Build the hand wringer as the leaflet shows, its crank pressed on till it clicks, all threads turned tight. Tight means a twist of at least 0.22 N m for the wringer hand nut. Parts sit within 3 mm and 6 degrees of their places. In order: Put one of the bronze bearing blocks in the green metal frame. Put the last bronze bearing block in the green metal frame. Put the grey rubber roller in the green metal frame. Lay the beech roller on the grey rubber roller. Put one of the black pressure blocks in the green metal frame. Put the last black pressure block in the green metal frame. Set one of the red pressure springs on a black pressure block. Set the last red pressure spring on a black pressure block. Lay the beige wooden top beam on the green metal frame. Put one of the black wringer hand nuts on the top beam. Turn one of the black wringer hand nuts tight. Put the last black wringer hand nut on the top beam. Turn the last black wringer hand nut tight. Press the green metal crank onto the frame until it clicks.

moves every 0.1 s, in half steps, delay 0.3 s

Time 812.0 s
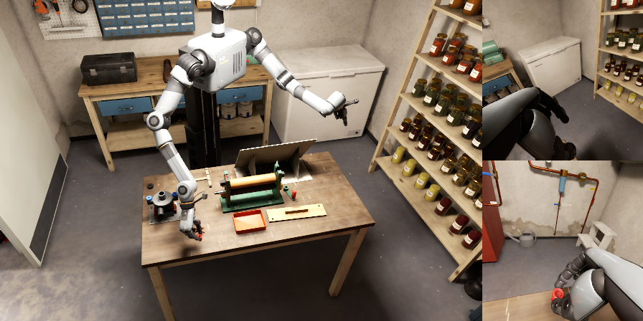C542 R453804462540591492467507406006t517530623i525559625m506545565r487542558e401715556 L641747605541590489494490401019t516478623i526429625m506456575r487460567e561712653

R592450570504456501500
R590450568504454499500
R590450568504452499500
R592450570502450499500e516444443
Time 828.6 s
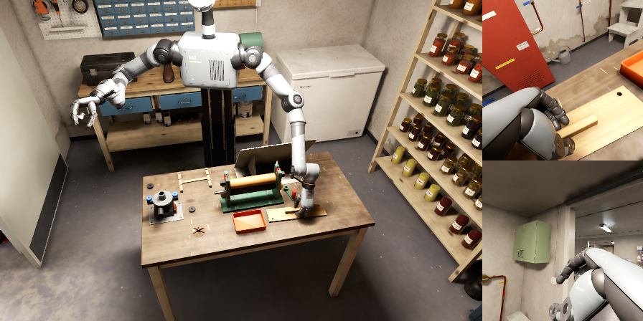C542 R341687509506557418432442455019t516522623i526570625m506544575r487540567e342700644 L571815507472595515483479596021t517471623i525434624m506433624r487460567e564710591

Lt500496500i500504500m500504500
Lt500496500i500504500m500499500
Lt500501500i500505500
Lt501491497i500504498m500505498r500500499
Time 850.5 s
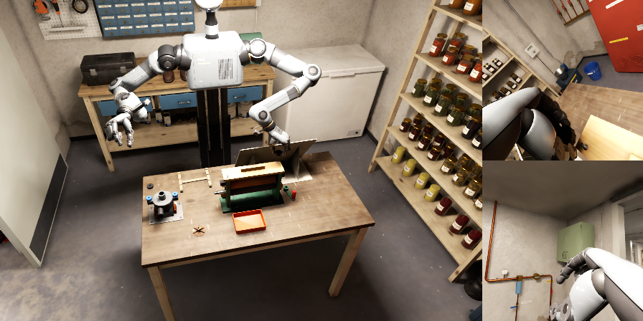C542 R390686477531557424450442436019t516522623i526570625m506544575r487540567e348701605 L546752542504600500405504529025t516481624i525440625m506440625r486458556e585683611

L498498501
hold
L499500498
L497506492
L494512489
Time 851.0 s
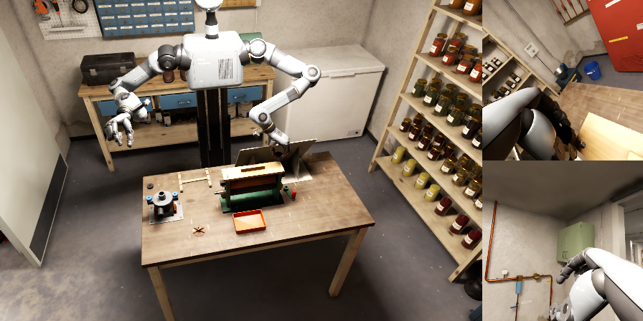C542 R390686477531557424450442436019t516522623i526570625m506544575r487540567e348700605 L546753542504600499405504529025t516481624i525440625m506440625r486458556e585684611

L495520491
L499524496
L500520500
L501512502
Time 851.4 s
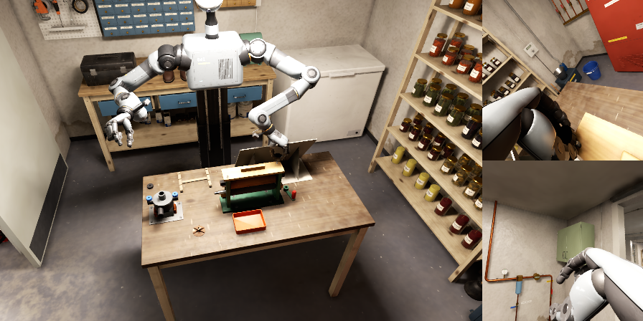C542 R391686477531557424450442436019t516522623i526570625m506544575r487540567e348701605 L546755541504600499405504529025t516481624i525440625m506440625r486458556e584685609

L501510502
L500510500
L500506500
hold
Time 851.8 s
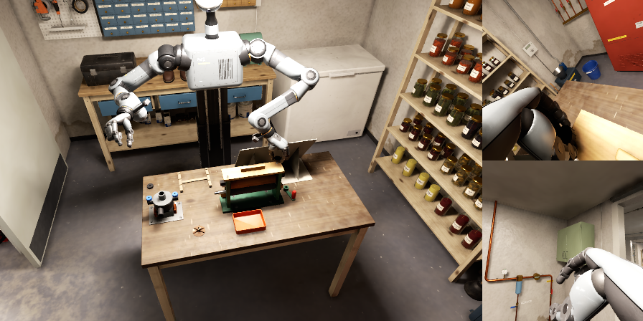C542 R390686477531557424450442436019t516522623i526570625m506544575r487540567e348701605 L545759540504600499405504530025t516481624i525440625m506440625r486458556e583687609

hold
L500504500
R498500501 L500508500
L499508498
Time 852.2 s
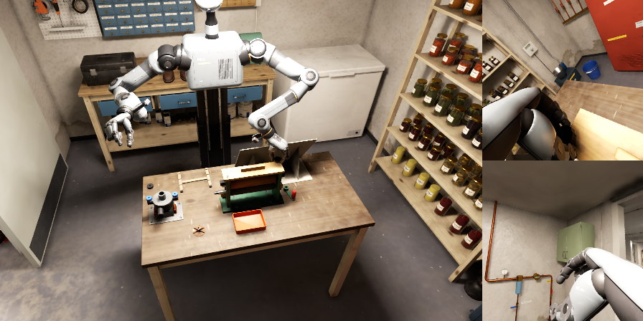C542 R390686477531557424450442436019t516522623i526570625m506544575r487540567e348700605 L545760540504600499405504529025t516481624i525439625m506440625r486458556e582688609

L497506499
hold
Lt502481497i499511496m500508497
Lt502479496i499512495m500509496
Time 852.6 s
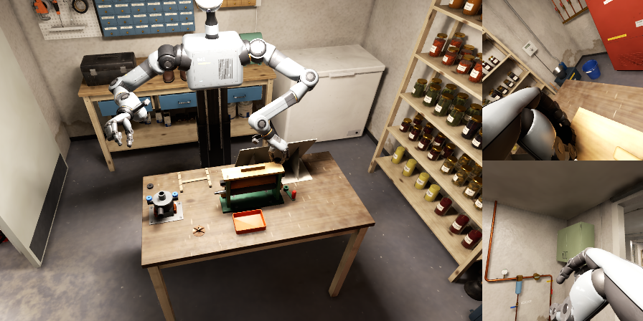C542 R390686478531557424450442436019t516522623i526570625m506544575r487540567e348700606 L546761540504600499405504529025t516481624i525440625m506440625r486458556e582689609

Lt503477495i499513495m500510496
L497500499500506500500i499513495
L497500497498544501500t504476494m500510495
L494500494498584501500e536446542
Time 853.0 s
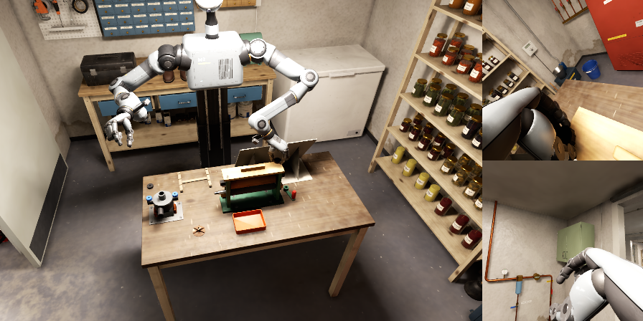C542 R390686478531557424450442436019t516522623i526570625m506544575r487540567e348700606 L546761540504600499405504529025t515481624i525440625m506440625r486458556e582689609

L494498494500604500500e537432553
L492498494501606502500e533432558
L491498493501608502500e527434558
L490498495501608502500e517444547
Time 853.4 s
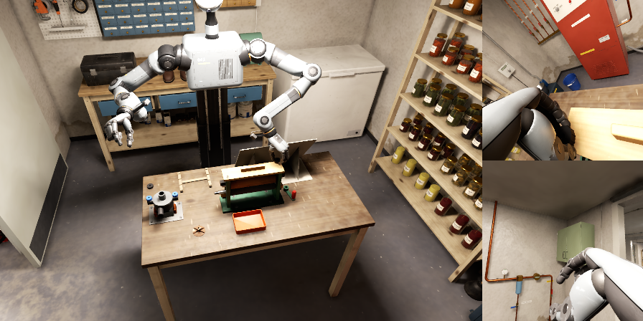C542 R390686478531557424450442436019t516522623i526570625m506544575r487540567e348701606 L545762540503600497424504565024t515481624i525440625m506440625r486458556e586683614

L489498498498606501500e510446528
L490498497499598503500e505454509
L492496496499562503500
L494496496499524503500
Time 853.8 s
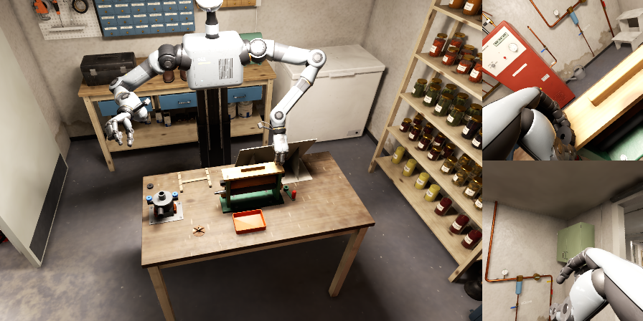C542 R391686478531557424450442436019t516522623i526570625m506544575r487540567e348700606 L544762540501600497493503600025t516482624i525441625m506441624r486458556e591670625

hold
hold
L495496498504496501500t502481497i499509497m500506498
L496496499508494499500t501493499i500503499m500502499
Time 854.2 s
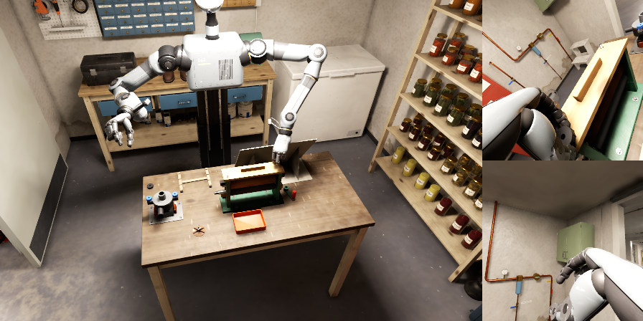C542 R391686478531557424450442436019t516522623i526570625m506544575r487540567e348701605 L543762540499600496531504595025t516482624i525441625m506441624r486458556e592664626

L496496501506494498500t500501500i500499500m500500499
R497500499 L497494503504494499500t500501500i500499500m500499500
L498494507502494499500t500502500i500498500m500498500
L501496508500488500500t500502500i500498500m500498500
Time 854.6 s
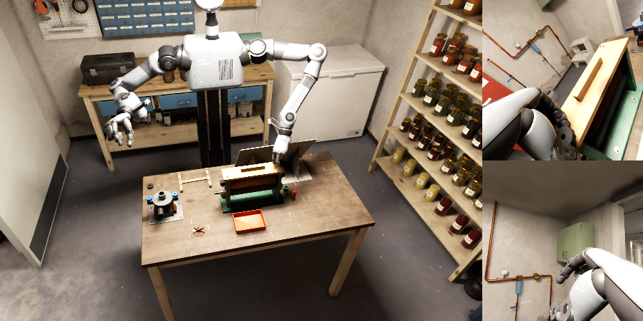C542 R390686477531557424450442436019t516522623i526570625m506544575r487540567e348701606 L543762540500600499529501596026t516483624i525440625m506440625r486458556e592663625

R501500502 L502500506500456500500t501504499i501493499m500494499r500501502
L501500502500424500500i501485499m500487499r500501505
L502500499500406500500t501500500i501487500m500486499r500501505
L502500499500404500500t500497500i501493500m500491500r500501505e489544462
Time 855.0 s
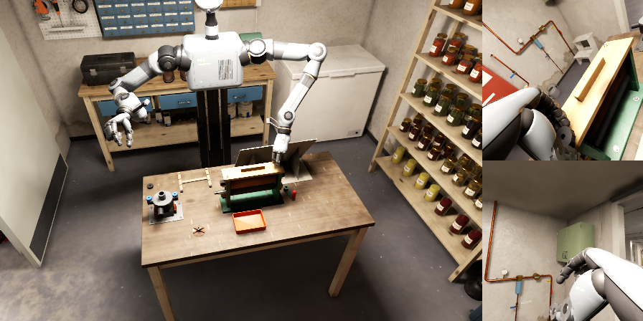C542 R390686477531557424450442436019t516522623i526570625m506544575r487540567e348701605 L543761541500600500521500598033t516485624i525437625m506436625r486458556e592662625

L500502500500404500500t500495500m500499500r500501505
L499500498499404498500t500495500i500501500r500501505
L502502499501402497500e471558440
L503500501501410497500
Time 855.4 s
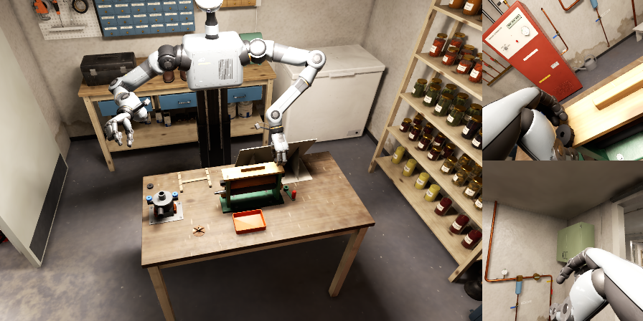C542 R390686477531557424450442436019t516522623i526570625m506544575r487540567e348701605 L543761541499600500456500590046t517486624i526424624m506423624r487459562e591670622

L501500502501442497500
hold
hold
R501498504
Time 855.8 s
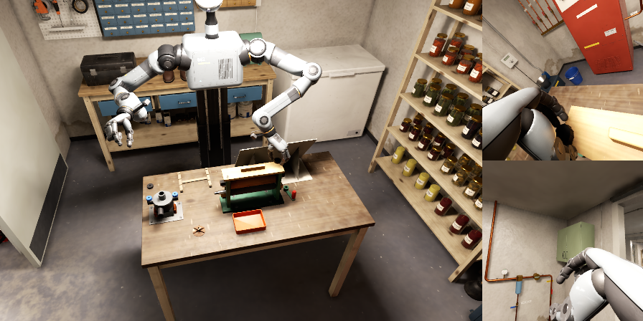C542 R390687477531557424450442436019t516522623i526570625m506544575r487540567e348700605 L544761541499600500411500545040t517482624i526425625m506425624r487460566e585681611

hold
hold
hold
R497500499 L497498497
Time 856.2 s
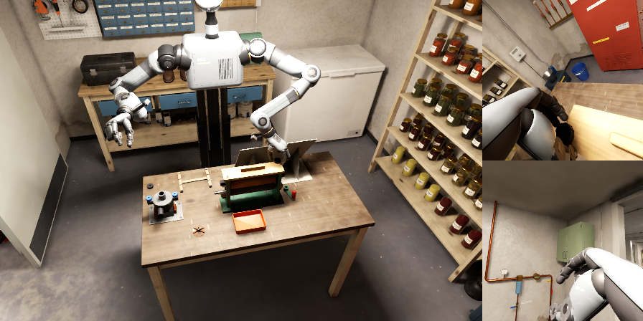C542 R391686478531557424450442436019t516522623i526570625m506544575r487540567e348700605 L544761541500600500409500541040t517482624i526425625m506425624r487460566e584683609

hold
hold
hold
R503500501 L503500501e500508506
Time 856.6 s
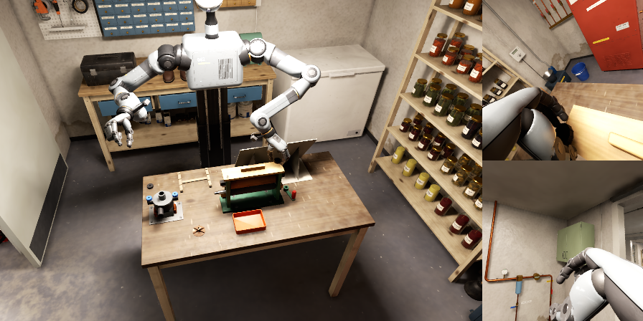C542 R390687477531557424450442436019t516522623i526570625m506544575r487540567e348700606 L543761540500600500409500541040t517482624i526425625m506425624r487460566e584683609

Le498530520
Le495546529
Le490554533
Le486556532
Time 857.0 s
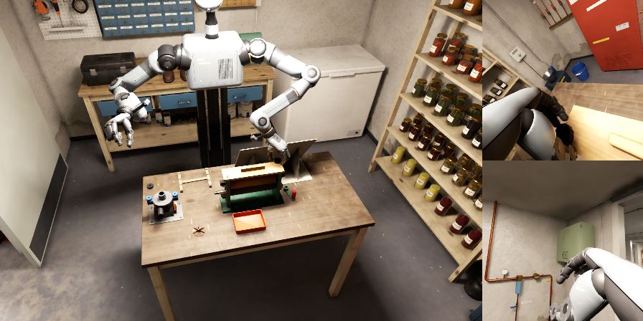C542 R390687477531557424450442436019t516522623i526570625m506544575r487540567e348700606 L544760541500600500409500541040t517482624i526425625m506425624r487460566e584684609

L499502503e482558534
Le478558533
Le481544526
hold
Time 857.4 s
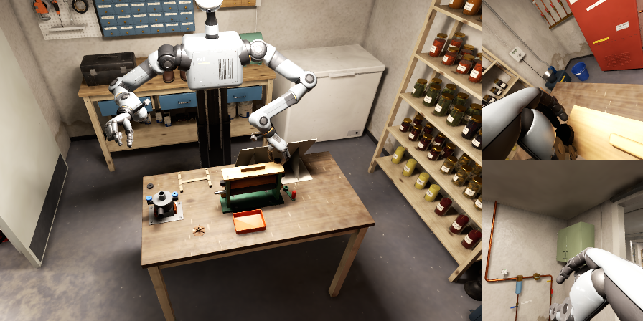C542 R390687477531557424450442436019t516522623i526570625m506544575r487540567e348701606 L544761541500600500409500541040t517482624i526425625m506425624r487460566e582695616

L500500500
hold
hold
Li500501500
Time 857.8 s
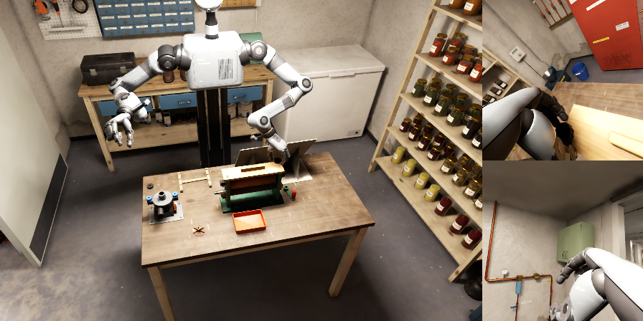C542 R390687477531557424450442436019t516522623i526570625m506544575r487540567e348701606 L543761541500600500409500541040t517482624i526425625m506425624r487460566e579703621

L500500500500504500500t500496500i500505500m500504500
hold
L501500502500504500500t500495500i500505500m500504500
L501500502500506500500t500496500i500505500m500504500
L500500500500506500500t500496500m500505500
L500500500500504500500t500499500i500501500m500500501
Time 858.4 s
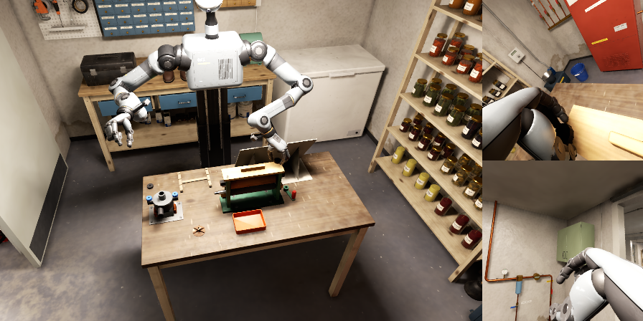C542 R390687477531557424450442436019t516522623i526570625m506544575r487540567e348701605 L543761541500600500410500543035t517479624i526429625m506427624r487460566e579703621

L498500501500510500500t500496499i500502499m500502499
R498500501 L497500499500546500500t501488497i500505499m500505498r500500497
L497500499501586502500t502482495i499509498m500509497
L501498502501604502500r500500497e551410554
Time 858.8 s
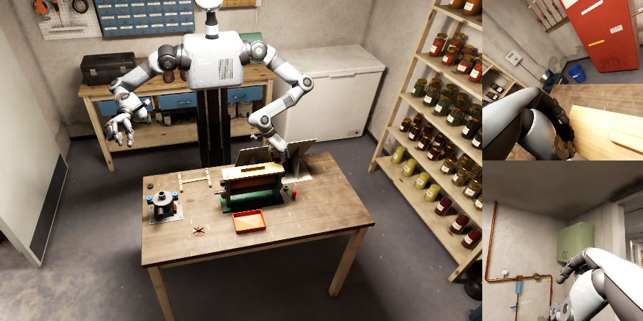C542 R391686477531557424450442436019t516522623i526570625m506544575r487540567e348701605 L544761541500600500411500546028t517476624i525432625m506430625r487460566e580702622

L503498503499608503500t501483495i499507498m500510497r500500497
L503498501498608501500r500500497
R501500497 L502498499500606500500t499483495r500500497
L503498497501596502500t499484496m500508498r500500497e514426497
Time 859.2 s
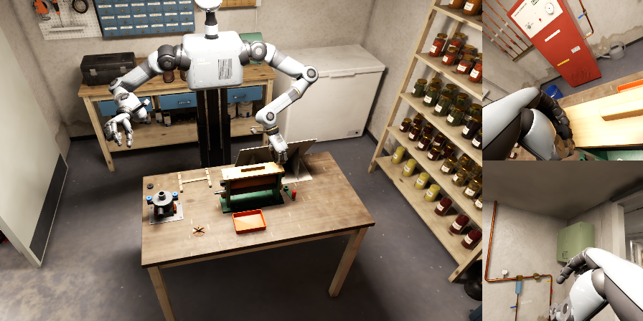C542 R390687477531557424450442436019t516522623i526570625m506544575r487540567e348701606 L543761541500600501446499584022t518473623i525436624m506431624r487460563e587691629

L503498497501586502500t499485496i500505499
L502498495499574503500t499487497i500503499m500506498r500499498
R499502498 L502498493499560503500t498489497m500505498r500499498
L501498491498548501500t498490498i500501500m500504499
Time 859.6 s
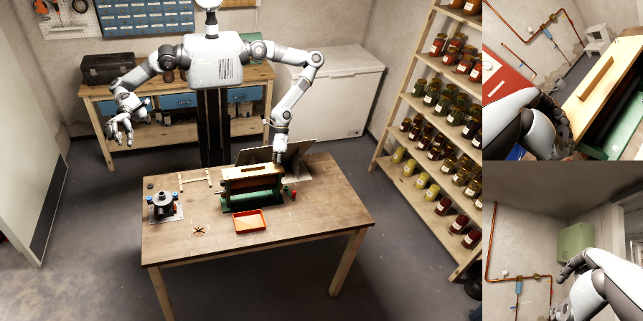C542 R390686478531557424450442436019t516522623i526570625m506544575r487540567e348701605 L543761542501600501519499598022t518473623i525437624m506432624r487460560e592674633

Re500500500 L501498491500544500500t498491498m500503499r500499499e491454450
L503498490500544500500e490468455
L503500490500546500500t497491498i500501500m500502499r500498499
L501500491500554500500t497492498
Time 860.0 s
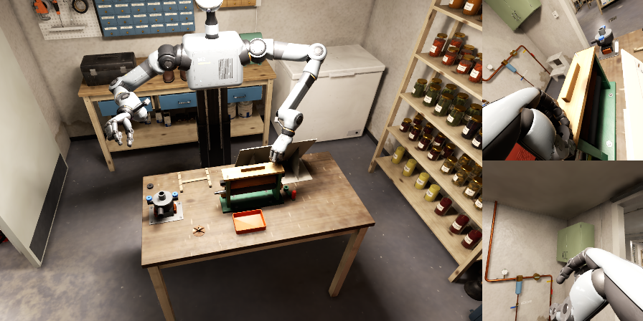C542 R390686478531557424450442436019t516522623i526570625m506544575r487540567e348701606 L543761542500600500560500580023t518474623i525437624m506433624r487459557e592663626

L499498490500562500500t496492498
L499498490501568502500i500500499
R501502496 L499498490501584502500t496491498
L496498489501600502500t496490498i500501500e474538433
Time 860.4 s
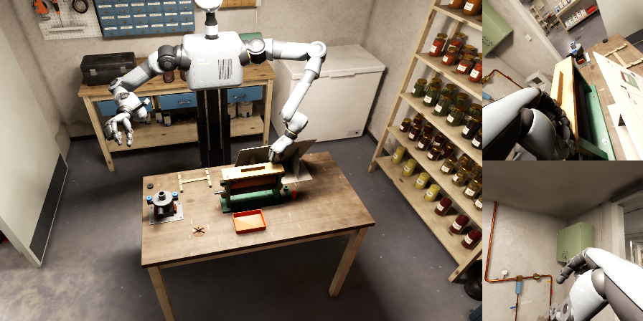C542 R390686478531557424450442436019t516522623i526570625m506544575r487540567e348701605 L543761542501600500584499554024t518475623i525436624m506433624r486457556e591660619

L494498489501606502500t497486497i500504500m500505499e467530423
L492498490501608502500t498483495i500505499m500506498e460528421
L490498491501610502500t497485496e457528424
L490498491501610502500t497487497i500503499m500504499e455518431
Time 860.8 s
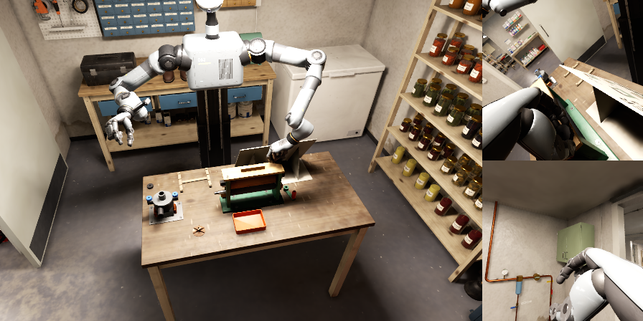C542 R391686478531557424450442436019t516522623i526570625m506544575r487540567e348701606 L544761543501600500600499497024t518475623i525435624m506432624r486457556e588667610

L488498491500610500500t496489497m500503499e455512439
L487498492500610500500t496490497i500503499e456508446
L485498495500608500500t496491498e464502458
L486498496500608500500e471498466
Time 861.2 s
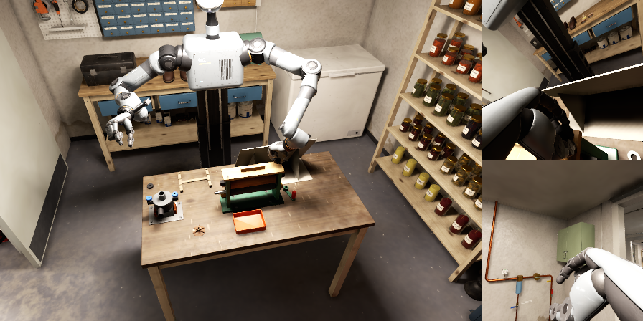C542 R391686478531557424450442436019t516522623i526570625m506544575r487540567e348701605 L545761542500600500568500427023t518474623i525435624m506432624r486457556e580672596

L486498496500610500500t497490498i500505499m500505499e479496476
L487498498500606500500t497489497e485490482
R498500501 L487498500500570500500t497490497i500506499m500506498e492492490
Lt497491498e496498495
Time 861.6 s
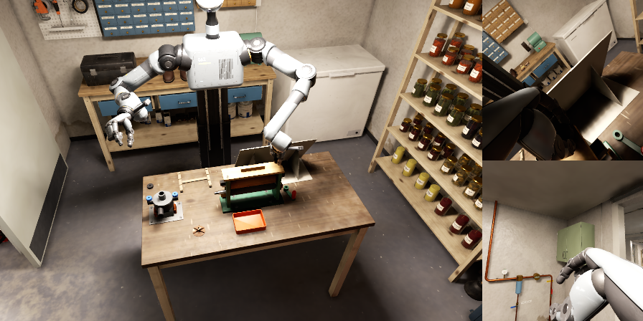C542 R391687477531557424450442436019t516522623i526570625m506544575r487540567e348701606 L545761541500600500496500400024t517474623i525434624m506431624r486457556e573672587

Lt497493498
R496500501 Lm500506498
Lt498494499i500504499m500504499
Lt499498500i500501500m500502500
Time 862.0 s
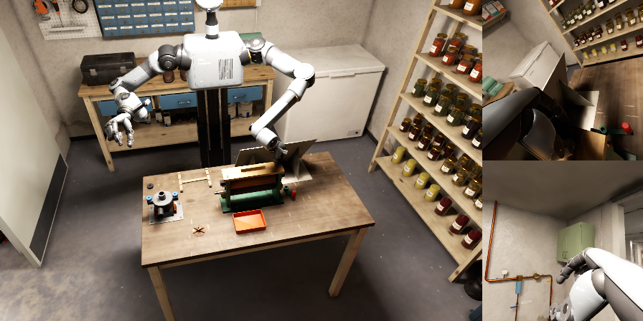C542 R391686477531557424450442436019t516522623i526570625m506544575r487540567e348701606 L545761541500600500448500414024t517472623i525433625m506431625r486457556e572671585

L489498504501498502500t501500500i500499500m500499500
L489498504501496502500t500501500i500499500m500499500
L491500503500496500500t500502500i500499500m500498500
L492500503500496500500t499502500i500499500m500497500
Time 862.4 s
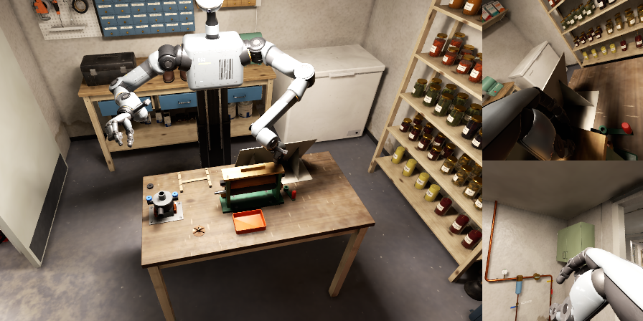C542 R391686477531557424450442436019t516522623i526570625m506544575r487540567e348701605 L545761541500600500448500414025t517474624i525433625m506430625r486457556e572671585

L494500502500490500500t499505500i500495500m500495500r500501501
L496500499500456500500t500506500i501494500r500501505
L497500499500420500500t500505500i501495499m500498500r500503506
L500500500502400499500r500502507
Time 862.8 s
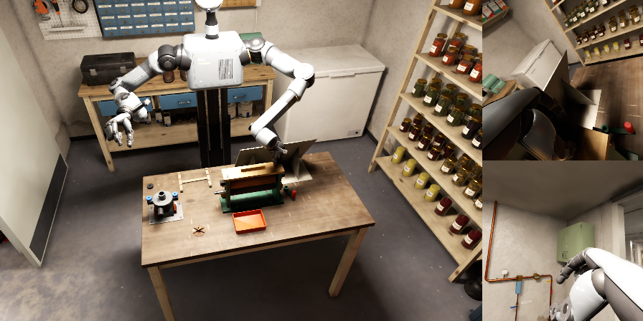C542 R390686477531557424450442436019t516522623i526570625m506544575r487540567e348701606 L544761541500600500451500413031t517476624i526429625m506427625r486457556e572671585

L500500500500396500500i500500499r500501505e518506521
L501500502500396500500i500501500r500500504
L503498501500396500500e533494539
L501498502498396501500
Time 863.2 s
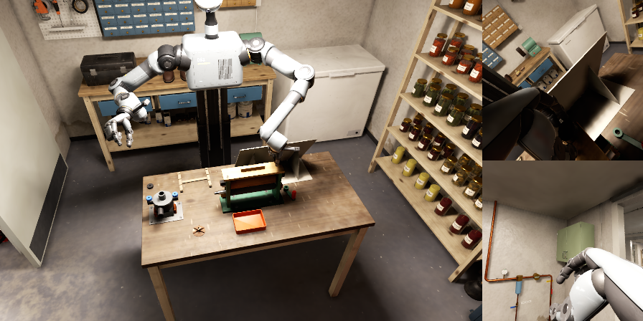C542 R390687477531557424450442436019t516522623i526570625m506544575r487540567e348701606 L543761541501600500508500400040t517481624i526424624m506424625r487460563e573673587

L500498500498396501500r500500501
L501500502501396502500e542480566
L502500499498394501500
L500500500498394501500
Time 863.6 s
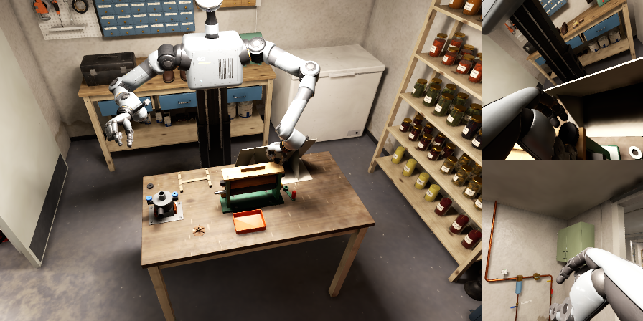C542 R390686477531557424450442436019t516522623i526570625m506544575r487540567e348700606 L543761541501600500576499435040t517481624i526425624m506424625r487460566e579672595

L501500502498398501500e531460570
L500498500498410501500
R498500501 L498498501498424501500
L498500501499432498500e506464523
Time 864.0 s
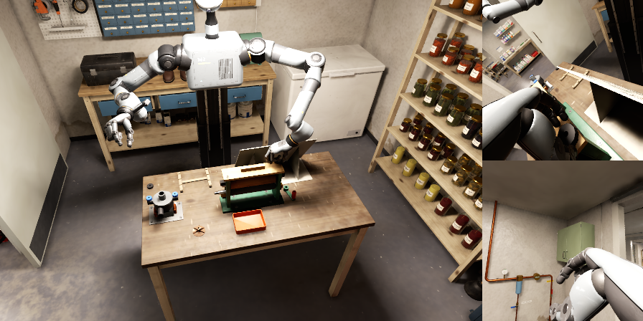C542 R391686477531557424450442436019t516522623i526570625m506544575r487540567e348701606 L543761541500600500600499507040t517482624i526425624m506424625r487460567e587668610

L500500500499442498500
L497500499498454501500
L498502501498462501500
L497500503498464501500
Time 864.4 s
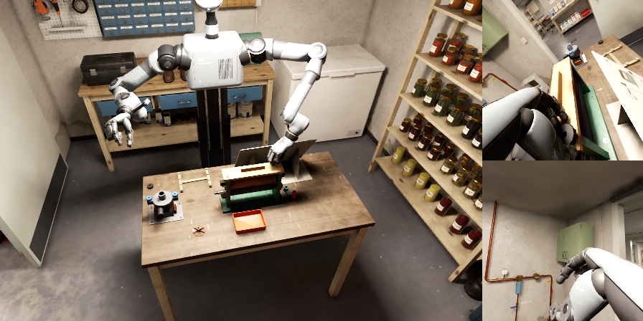C542 R390686477531557424450442436019t516522623i526570625m506544575r487540567e348700606 L544761541501600501581498559040t517482624i526425624m506424625r487460567e590660618

Re499500498 L497498503498462501500e508542546
L499500503498454501500
L503500501500440500500
L500500500498428501500
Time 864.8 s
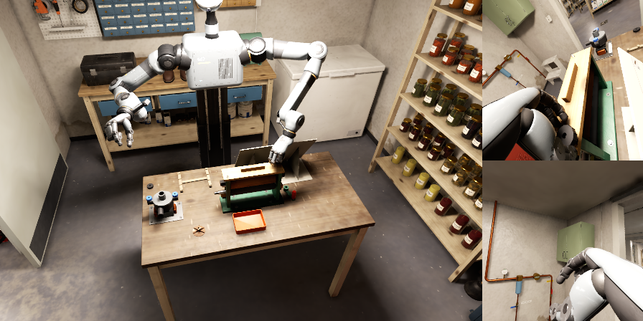C542 R390687477531557424450442436019t516522623i526570625m506544575r487540567e348700606 L543761541500600501560499580041t516482624i526425624m506424625r487460567e591660623

L501500497497416499500
L501500497497406499500e489568506
L499500498497398499500
L500500500500394500500e475582471
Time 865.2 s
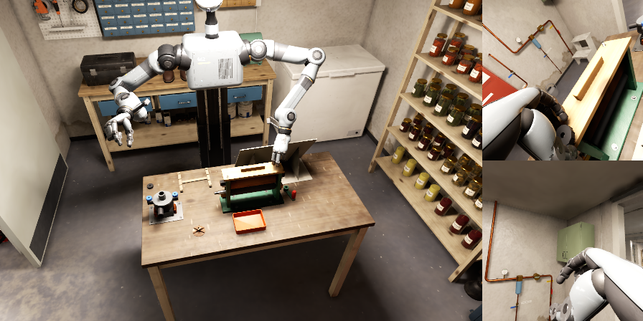C542 R390686478531557424450442436019t516522623i526570625m506544575r487540567e348700606 L543761541500600501518499598041t517482624i526425624m506424625r487460567e592671632

L500500500500394500500
L498502501501396497500e455584444
L496502501501422497500
L496500501501464497500
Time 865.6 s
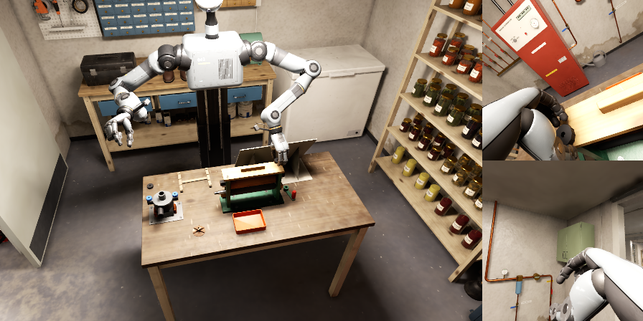C542 R390686478531557424450442436019t516522623i526570625m506544575r487540567e348701606 L544761541499600500446500584041t517482624i526425624m506424625r487460567e588687631

hold
hold
hold
hold
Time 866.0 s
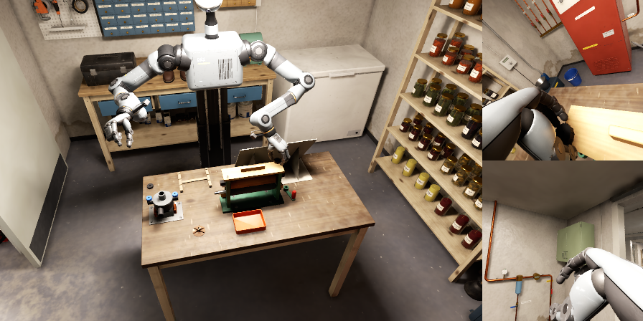C542 R390687477531557424450442436019t516522623i526570625m506544575r487540567e348700606 L544761541500600499414500552041t517482624i526425624m506424625r487460567e581700623

L499500498502502499500t500496500i500503500m500504500
R499500498 L499500498500504500500t500495500i500504500m500506500
L500500500500506500500t500495500i500504500
Lt500495500i500504501m500506500
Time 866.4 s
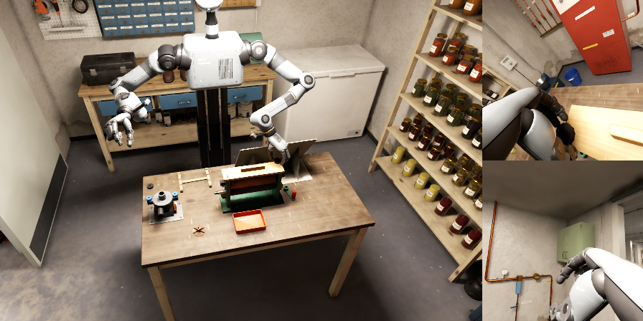C542 R390686478531557424450442436019t516522623i526570625m506544575r487540567e348701606 L544761541500600500415500552040t517482624i526425624m506425625r487460567e581700623

L501500502500504500500t500496500i500504501
L501500502500506500500t500499500i500502500m500501500
L500502500500506500500t501494498i500502499m500504498r500500499
L500502500500512500500t501487496i500505498m500507497r500500497
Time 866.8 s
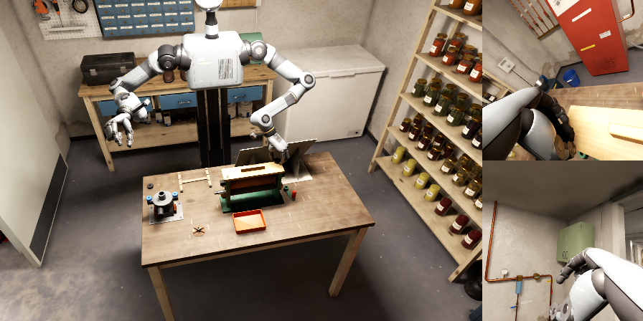C542 R390686477531557424450442436019t516522623i526570625m506544575r487540567e348700605 L544761541500600500416500555029t517476624i526430625m506431625r487460567e582699623

L500500500501544502500t501484496i500506498m500508497
L500500500501582502500t501483496m500509497r500500497
L500498500500602500500t500485496r500500497e540412543
R501500502 L499498498500606500500t501483495i500505499m500509497r500500497
